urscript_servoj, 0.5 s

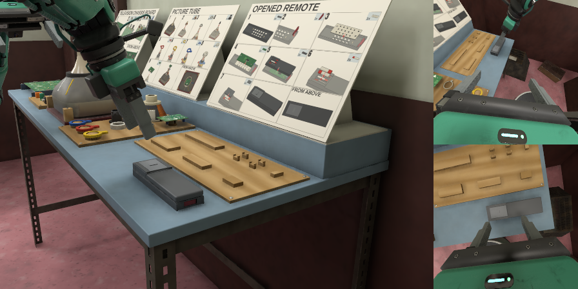R joints 97 53 -106 121 -112 69 65, 561 -224 115, 36 4 -93, 14 -99 1, 70. L joints 33 35 -21 144 -107 84 1, 411 82 243, 29 -76 -58, -94 -33 -4, 110. Torso joints 556. Camera 397 -886 292, 41 86 -30, 90 -43 0
servoj([1.6969, 0.9291, -1.8518, 2.1094, -1.9477, 1.2123, 1.1308]) # right
rq_move(94) # right
servoj([0.5782, 0.6162, -0.3667, 2.5126, -1.8597, 1.4650, 0.0190]) # left
rq_move(0) # left
set_torso([0.556])

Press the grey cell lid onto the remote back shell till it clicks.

servoj([1.7751, 1.0432, -1.8013, 2.2061, -1.8519, 1.2907, 1.0743]) # right
servoj([0.5792, 0.6159, -0.3674, 2.5109, -1.8600, 1.4653, 0.0190]) # left
